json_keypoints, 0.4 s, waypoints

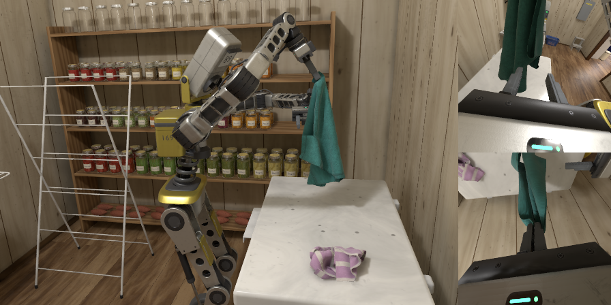R 494 -122 1368, 53 5 -85, -9 100 0, 2. L 469 13 1161, -2 -96 -26, -100 2 -1, 48. Base. Camera 388 -1528 1535, -14 94 -30, 99 13 -4
{"right": {"points": [430.3, -127.5, 1469.4, 494.7, -133.1, 1367.7, 492.7, -110.7, 1367.7]}, "left": {"points": [471.0, 128.8, 1192.5, 434.8, 13.8, 1160.6, 502.7, 12.3, 1161.1]}, "base": [0.0, 0.0, 0.000]}

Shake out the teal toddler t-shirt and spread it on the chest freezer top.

{"right": {"points": [430.6, -127.8, 1469.2, 494.9, -132.1, 1367.5, 493.2, -112.2, 1367.5]}, "left": {"points": [501.6, 78.7, 1221.0, 448.4, -27.7, 1183.5, 515.2, -39.5, 1183.6]}}
